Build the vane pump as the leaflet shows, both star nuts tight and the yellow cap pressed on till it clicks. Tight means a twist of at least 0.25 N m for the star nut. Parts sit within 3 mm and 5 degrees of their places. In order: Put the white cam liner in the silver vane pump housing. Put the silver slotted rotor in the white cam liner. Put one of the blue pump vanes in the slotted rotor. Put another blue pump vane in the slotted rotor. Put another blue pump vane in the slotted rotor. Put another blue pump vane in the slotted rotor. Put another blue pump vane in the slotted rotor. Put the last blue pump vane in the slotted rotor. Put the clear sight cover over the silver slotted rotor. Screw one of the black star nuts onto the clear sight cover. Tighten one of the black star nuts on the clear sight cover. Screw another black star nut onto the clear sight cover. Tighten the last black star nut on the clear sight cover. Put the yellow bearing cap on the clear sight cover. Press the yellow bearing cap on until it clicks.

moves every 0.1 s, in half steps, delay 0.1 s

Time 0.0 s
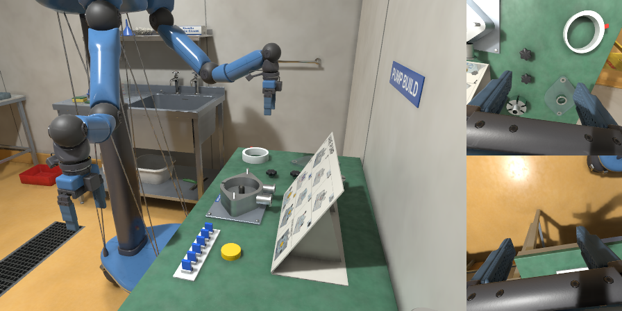C522 R404611420500600500528500596094e394566498 L538581566500600500528500596094e475546610

hold
R509500509
R524502524500502500500
R547506549500506500500
R570510571500508500500
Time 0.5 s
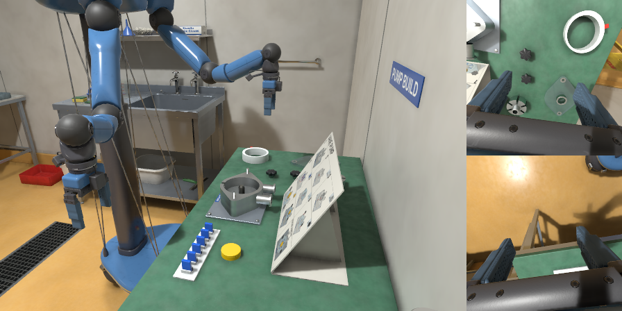C522 R407611424500600500529500596094e394567500 L538581565500600500528500596094e475546610

R582516583500510500500
R582520583500510500500
R566522567500508500500
R541524543
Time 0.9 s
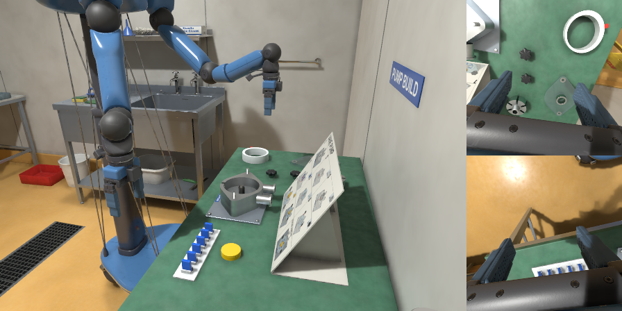C522 R425615442499600500536501593094e398573514 L538581566500600500528500596094e475546610

R521518521501502497500
L497498499
hold
hold
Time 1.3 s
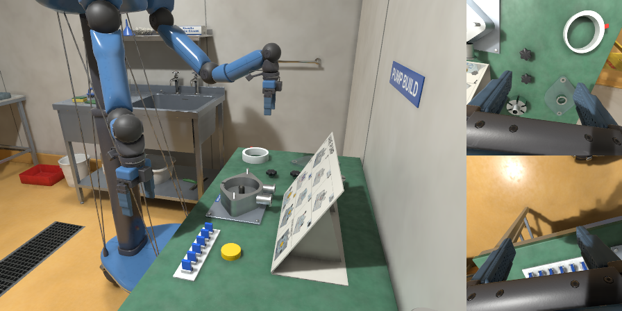C522 R429618446500600500537500593094e399575518 L538581565500600500528500596094e475546610

hold
B502499500
B506496500
B512492500
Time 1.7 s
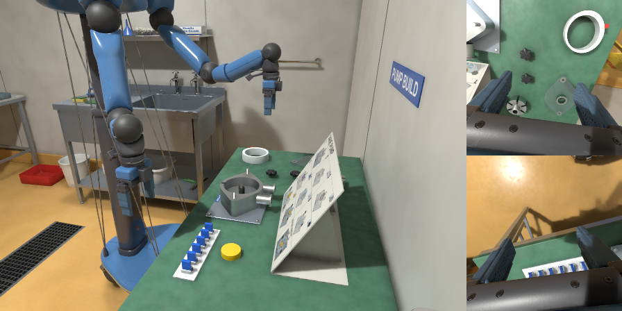C522 R429618445500600500537500593094e399575518 L538581565500600500528500596094e476546609

B518488499
B523484499
B527482499
B530480499
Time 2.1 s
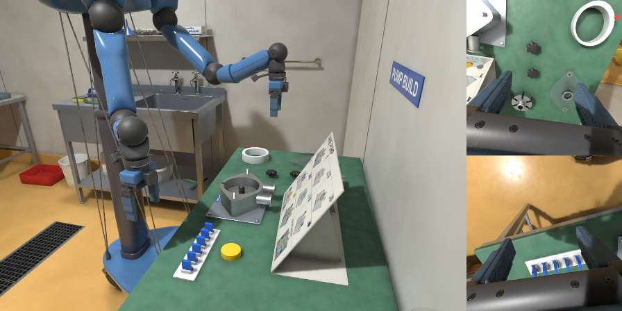C522 R435618437500600500538500593094e405575511 L544581557500600500528500596094e481546603

B531479499
B531479500
B530480499
B528482499
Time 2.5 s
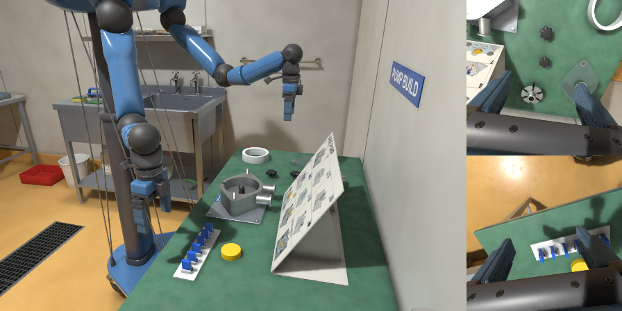C522 R446618424500600500538500593094e415575498 L555581544500600500528500596094e492546590

B525484499
B521486500
B516489500
B510493500
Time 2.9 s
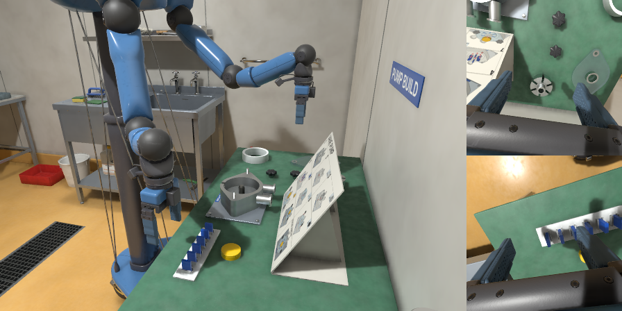C522 R455619413500600500538500593094e425575486 L564581532500600500528500596094e502546577

B504497499
hold
hold
hold
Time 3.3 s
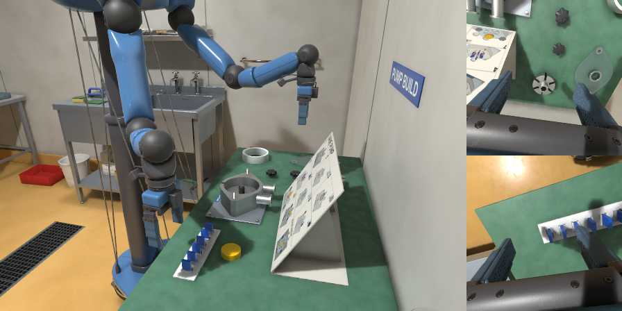C522 R455618412500600500538500592094e426575485 L565581531500600500529500596094e503546576

hold
hold
hold
hold
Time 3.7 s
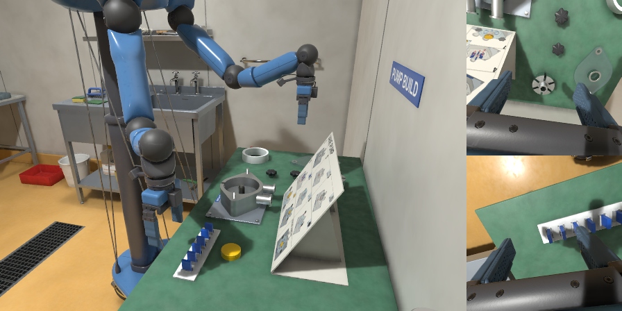C522 R455618412500600500538500592094e426575485 L565581532500600500529500596094e503546576

hold
hold
L493514514500500500472
L487534528500502500500
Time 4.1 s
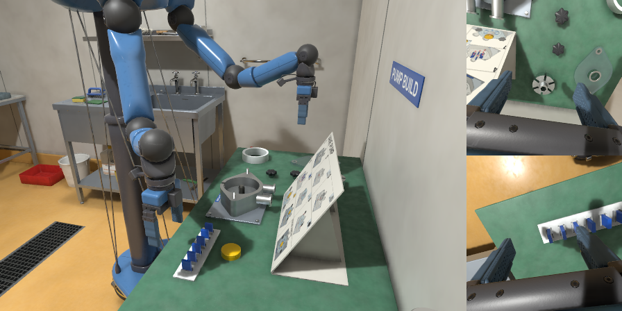C522 R455618412500600500538500592094e426575485 L564581532500600500529500596094e503546576

L477558550500508500500
L467574571500514500500
L456580585500518500500
L450578592500520500500
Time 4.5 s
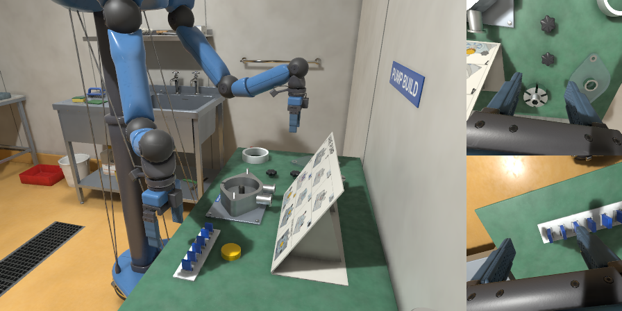C522 R455618412500600500538500592094e426575485 L558595544500600500536500593066e496557584

L445574594500524500500
L443570595500526500500
L443566595500526500500
L443564595502524499500
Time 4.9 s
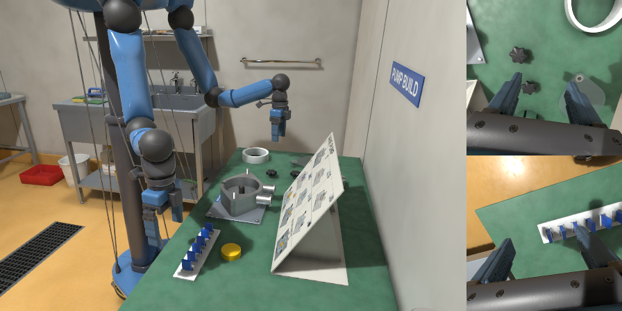C522 R455618412500600500538500592094e426575485 L546612566500600499553500585066e479572600

L441564596503524501500
L441564596501522502500
L444562592500518500500
L449560585502514499500
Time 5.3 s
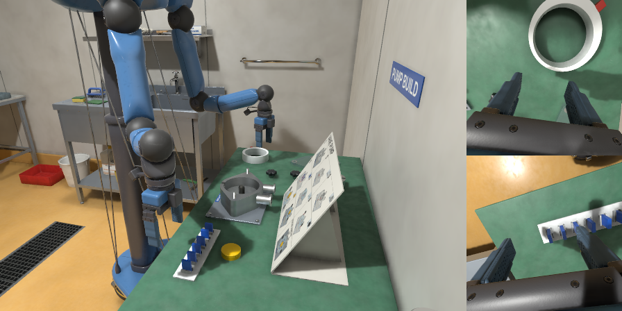C522 R455618412500600500538500592094e426575485 L533626587500600499567501574066e461579612

L463550563502508499500
L479536536500504500500
L492520515
hold
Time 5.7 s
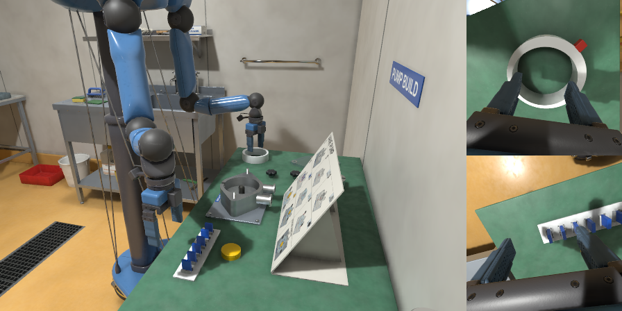C522 R455618413500600500538500592094e426575485 L526636599500600499571500570066e448580617

hold
hold
hold
hold
L502514499
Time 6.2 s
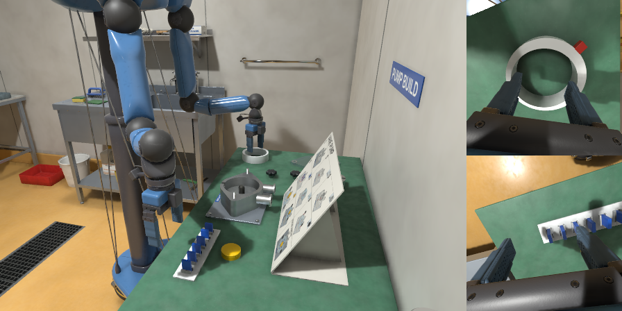C522 R455618412500600500538500592094e426575485 L526636599500600500571500570066e448580617

L504528498
L502534499
L500530500500500500524
L500518500
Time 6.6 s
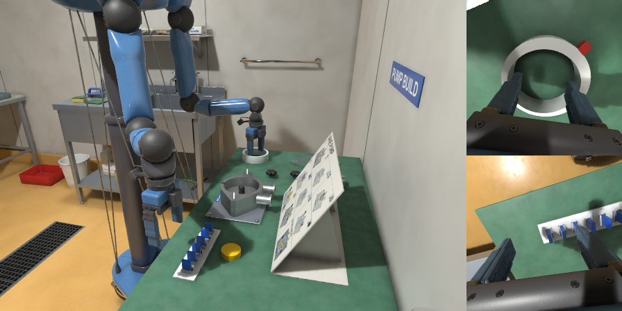C522 R455618412500600500538500592094e426575485 L526641599500600500571500570066e449580617

L500506500
hold
hold
hold
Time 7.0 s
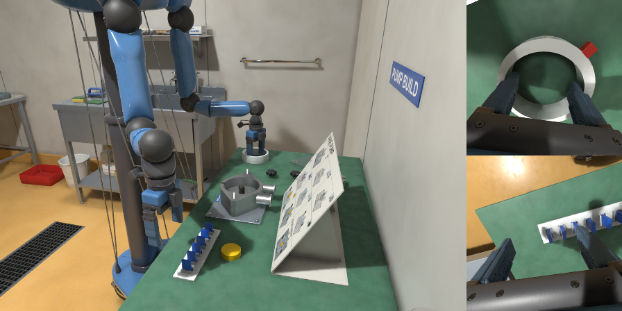C522 R455618412500600500538500592094e426575485 L526644599500600500571500570082e449580617

hold
hold
hold
L498488496
L497474488
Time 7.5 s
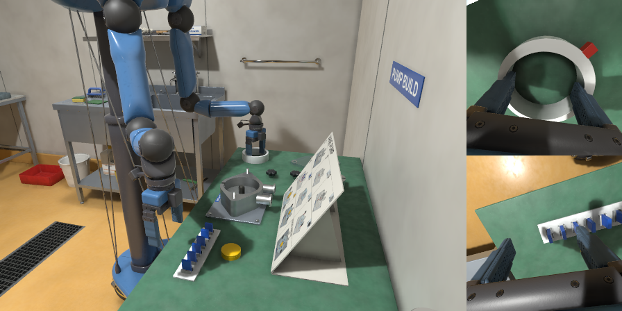C522 R455618412500600500538500592094e426575485 L526643599500600500571500570085e449580617

L494462463500494500500
L487454435500486500500
L482446409500478500500
L478444391500470500500
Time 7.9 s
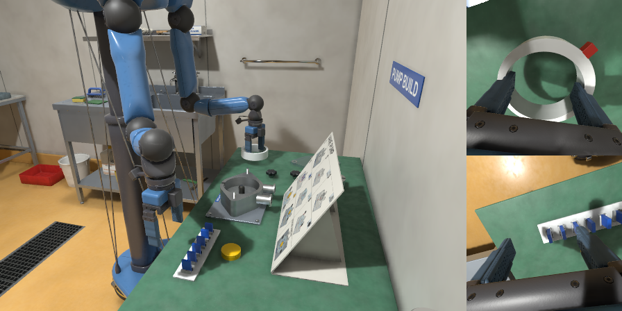C522 R455618413500600500538500592094e426575485 L524635588500600500566500575085e449580617

L476448381500462500500
L475452379500456500500
L477454379498454501500
L476458377498452501500
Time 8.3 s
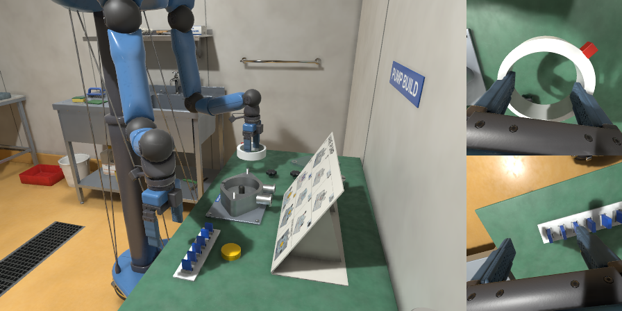C522 R455618412500600500538500592094e426575485 L519624562501600501540499592085e455580611

L475464375498452501500
L474468373498452501500
L474474373500454500500
L475480370500456500500
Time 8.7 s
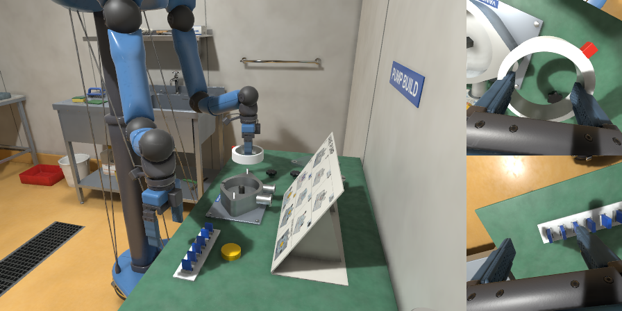C522 R455618412500600500538500592094e426575485 L513616531501600501501499600085e465575592

L475488370498460501500
L475500375498466501500
L478516396498476501500
L483530422498484501500
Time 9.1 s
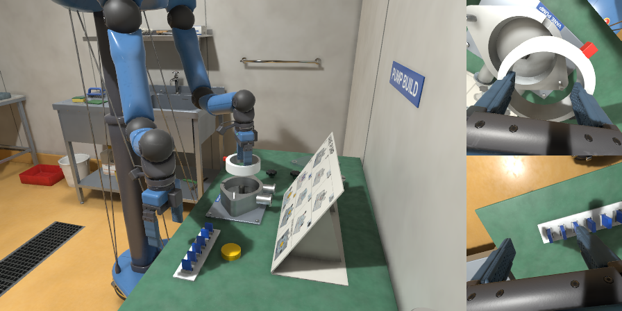C522 R455618412500600500538500592094e426575485 L508616507500600501477499597085e468568578

L491538453
L496536478
L498522492
hold
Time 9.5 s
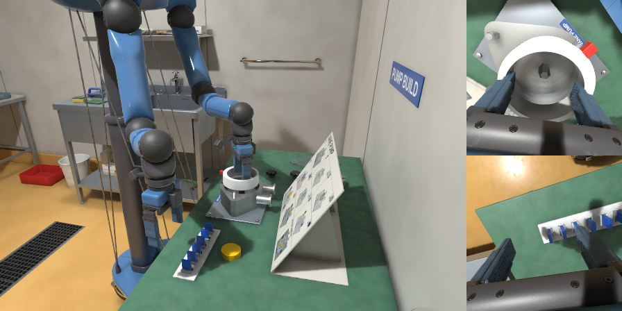C522 R455618412500600500538500592094e426575485 L506624498500600501472499596085e470562569

hold
hold
L503504501499498498500
L504510500
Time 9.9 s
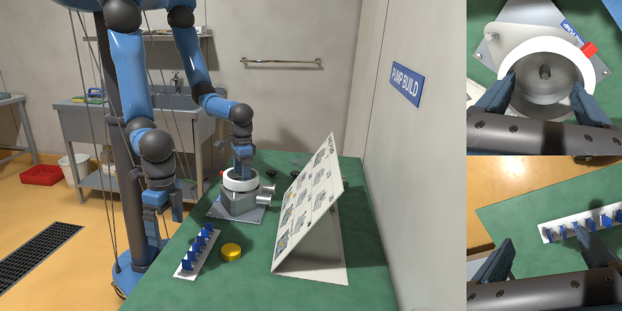C522 R455618412500600500538500592094e426575485 L506624498500600500472500596085e470562569

L503512501
L502510499
L500516500
L498520501
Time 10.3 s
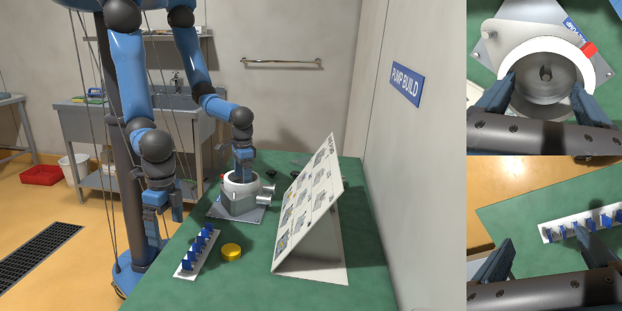C522 R455618412500600500538500592094e426575485 L506627498501600500471500596085e470562569

L498522501
L500522500
L500522500
L500522500
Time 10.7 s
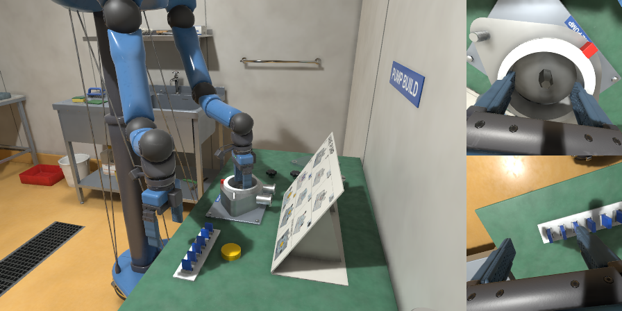C522 R455618412500600500538500592094e426575485 L506632498500600500471500596085e470562568

L500514500
L500506500
hold
hold
L498502501500500500490
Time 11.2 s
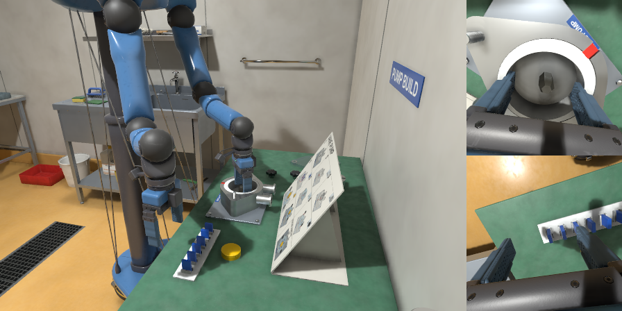C522 R455618412500600500538500592094e426575485 L506635498500600500471500596085e471561568

L498502501500500500490
L500502500500500500490
hold
L500502500500500500490
L500498500500500500495
hold
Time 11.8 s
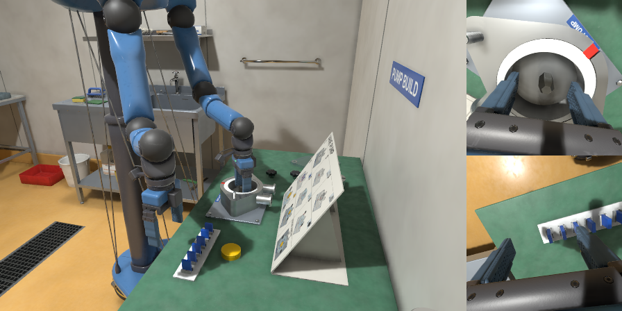C522 R455618412500600500538500592094e426575485 L506636498500600500471500596075e471561567

hold
L499500503
hold
L500492500
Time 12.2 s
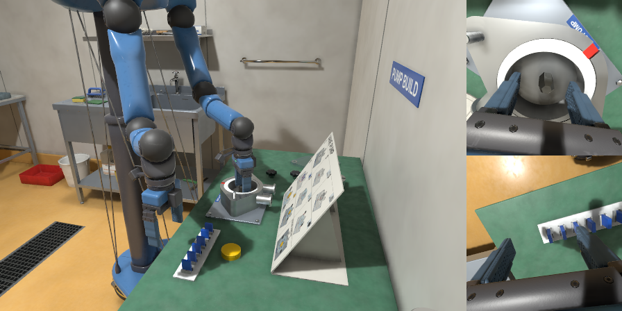C522 R455618412500600500538500592094e426575485 L506635498500600500471500596070e471561568

L500476500
L502466504500500500482
L503466507
L516468521500506500500
